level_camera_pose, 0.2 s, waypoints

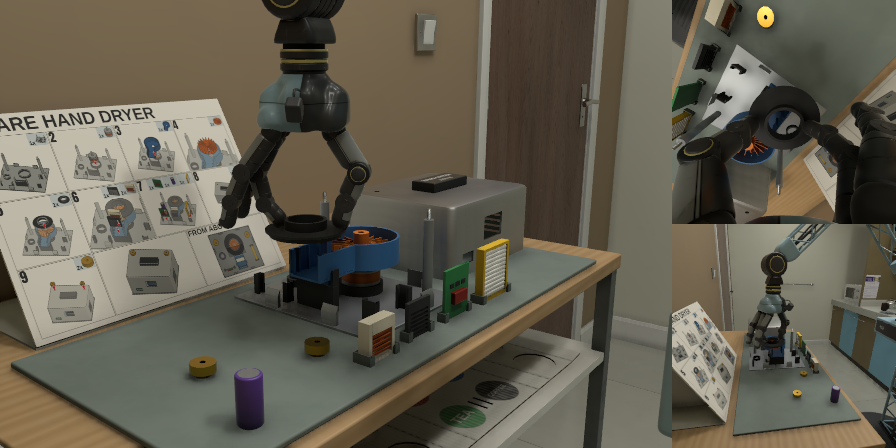R -40 200 895, -1 100 0, -99 -1 14, 59, tips 0 -46 176, 30 96 176, 0 36 177, -30 95 176. Camera 339, 0 24 97, 100 1 0
R490550474499600500401499514059t500500500i500500500m500500500r500500500

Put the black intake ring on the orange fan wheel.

R500549482500600500402500521044t500513498i500499500m500483496r500501500
